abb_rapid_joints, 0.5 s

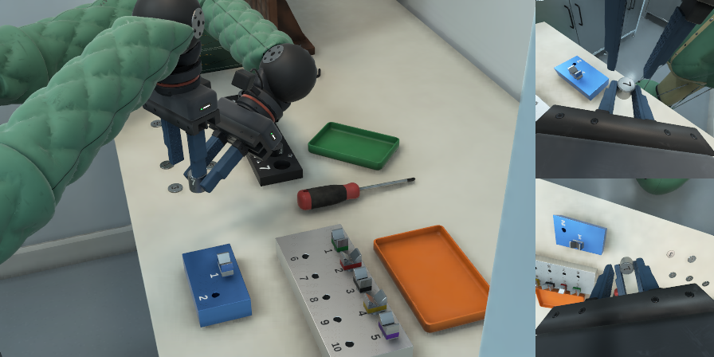R joints 105 -4 -83 100 -75 93 -153, 503 327 144, 0 0 -100, -98 21 0, 41. L joints 22 88 -17 125 150 -71 106, 507 347 104, -18 -86 -47, -98 21 0, 27. Torso joints 447. Camera 1098 -306 699, -48 67 -57, 83 56 -5
T_ROB_R: MoveAbsJ [105.1,-3.8,-83.1,99.7,-74.6,93.0,-152.9], vmax, fine, tool0;
T_ROB_R: g_MoveTo 40.6;
T_ROB_L: MoveAbsJ [22.1,88.5,-17.3,125.3,149.7,-71.4,106.0], vmax, fine, tool0;
T_ROB_L: g_MoveTo 26.8;
Set_torso [447.2];

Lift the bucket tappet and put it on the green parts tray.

T_ROB_R: MoveAbsJ [107.9,1.4,-80.7,104.8,-70.5,94.4,-141.4], vmax, fine, tool0;
T_ROB_L: MoveAbsJ [24.9,103.2,-30.1,122.2,161.2,-63.3,92.4], vmax, fine, tool0;
T_ROB_L: g_MoveTo 0.2;
